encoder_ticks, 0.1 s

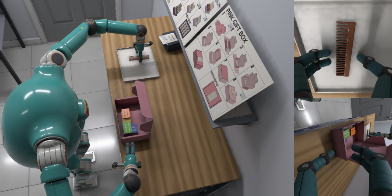R joints 13 74 8 127 116 -66 -48, 357 -215 964, 11 77 -62, 10 61 78, 39, tips 0 -29 145, 12 27 147, -12 28 146. L joints 71 72 -57 68 87 -83 98, 545 464 837, -1 0 -100, -5 -100 0, 55, tips 0 39 139, 12 -33 132, -12 -33 133. Torso joints 446. Base. Camera 282 -591 2120, 16 49 -86, 97 -22 7
2201,2892,2141,3488,3363,1298,1507,39,0,-29,145,12,27,147,-12,28,146,2856,2868,1405,2820,3041,1102,3163,55,0,39,139,12,-33,132,-12,-33,133,446,0,0,2048

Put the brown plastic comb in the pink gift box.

2201,2892,2141,3488,3363,1298,1506,39,0,-29,145,12,28,146,-12,28,146,2848,2861,1404,2814,3036,1112,3161,51,0,36,134,12,-32,131,-12,-32,131,446,0,0,2048
